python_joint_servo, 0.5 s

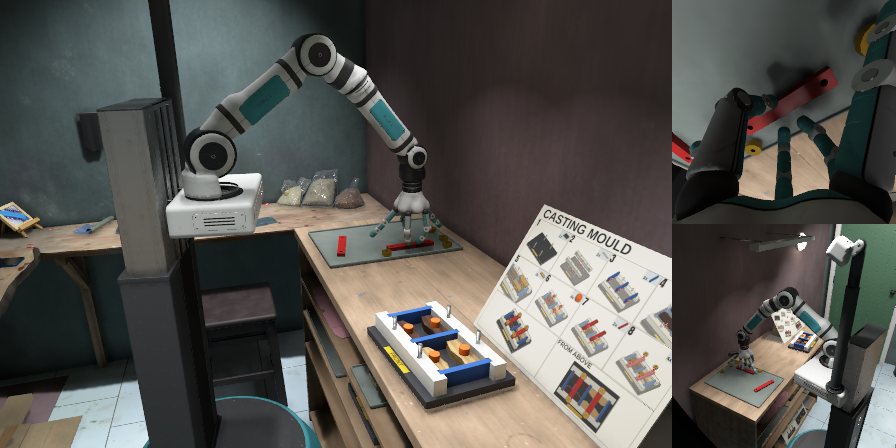R joints -17 46 94 0 40 95, 606 169 40, 0 0 -100, 21 -98 0, 35, tips 0 -26 147, 113 -37 129, 15 21 147, -15 21 147, -111 -36 131. Torso joints 713. Base. Camera 295 -1234 584, 6 94 -33, 100 -7 -3
arm.servo_j([-0.299, 0.799, 1.648, -0.001, 0.692, 1.660])
arm.gripper.move(0.035)
arm.move_thumb(0.000, -0.026, 0.147)
arm.move_index(0.113, -0.037, 0.129)
arm.move_middle(0.015, 0.021, 0.147)
arm.move_ring(-0.015, 0.021, 0.147)
arm.move_little(-0.111, -0.036, 0.131)
torso.move(0.713)
base.move(0.000, 0.000, 0.000)

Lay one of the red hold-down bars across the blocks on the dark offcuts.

arm.servo_j([-0.302, 0.839, 1.637, -0.001, 0.664, 1.664])
arm.move_little(-0.113, -0.037, 0.128)
